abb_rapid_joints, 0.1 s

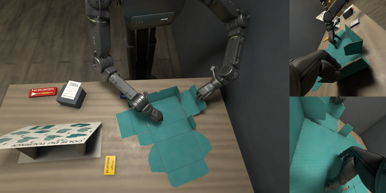R joints 13 15 -36 86 36 -54 -29, 456 -34 12, 2 1 -100, 56 83 2, 55, tips 14 -8 103, 13 82 106, 5 36 62, -9 34 55, -18 33 50. L joints 16 59 -41 103 88 -50 -55, 409 229 100, 2 -5 -100, -30 95 -5, 0, tips 11 -29 104, 18 -38 104, 4 -42 103, -10 -44 102, -23 -44 92. Torso joints 851. Base. Camera 675 -186 829, -41 13 -90, 23 97 4
T_ROB_R: MoveAbsJ [13.0,14.8,-35.5,85.8,36.5,-53.7,-29.1], vmax, fine, tool0;
T_ROB_R: g_MoveTo 55.2;
T_ROB_R: Set_thumb [13.6,-8.5,103.3];
T_ROB_R: Set_index [12.8,82.3,105.8];
T_ROB_R: Set_middle [5.1,36.4,62.0];
T_ROB_R: Set_ring [-8.6,34.1,55.2];
T_ROB_R: Set_little [-18.2,32.9,49.9];
T_ROB_L: MoveAbsJ [16.2,59.0,-41.3,103.1,87.6,-50.0,-55.3], vmax, fine, tool0;
T_ROB_L: g_MoveTo 0.0;
T_ROB_L: Set_thumb [11.5,-28.9,104.4];
T_ROB_L: Set_index [17.8,-37.8,103.8];
T_ROB_L: Set_middle [3.5,-42.1,103.3];
T_ROB_L: Set_ring [-10.2,-44.0,101.6];
T_ROB_L: Set_little [-22.6,-44.2,92.4];
Set_torso [851.0];
Set_base [0.0,0.0,0.0];

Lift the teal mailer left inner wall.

T_ROB_R: MoveAbsJ [13.1,14.3,-35.9,83.4,36.6,-52.7,-29.9], vmax, fine, tool0;
T_ROB_R: g_MoveTo 40.1;
T_ROB_R: Set_thumb [15.9,-2.8,104.0];
T_ROB_R: Set_index [15.5,71.4,107.7];
T_ROB_R: Set_middle [4.8,36.6,61.3];
T_ROB_R: Set_ring [-8.6,34.1,55.3];
T_ROB_R: Set_little [-18.0,32.9,50.0];
T_ROB_L: MoveAbsJ [23.8,54.8,-46.3,108.1,73.2,-58.5,-37.1], vmax, fine, tool0;
T_ROB_L: Set_thumb [17.9,-60.6,88.2];
T_ROB_L: Set_index [16.7,-28.8,99.9];
T_ROB_L: Set_middle [3.5,-41.1,103.3];
T_ROB_L: Set_ring [-9.7,-40.6,99.9];
T_ROB_L: Set_little [-23.2,-39.2,90.4];
Set_torso [849.9];
Set_base [-0.1,-0.1,0.0];
